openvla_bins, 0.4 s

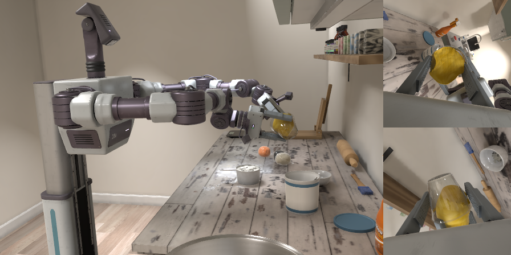R 325 4 1261, 97 20 -16, -6 79 62, 77. L 320 -21 1297, 16 47 -87, -68 -58 -44, 67. Camera 470, -5 -98 -18

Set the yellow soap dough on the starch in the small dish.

128 128 128 128 128 128 175 128 128 128 128 128 128 142
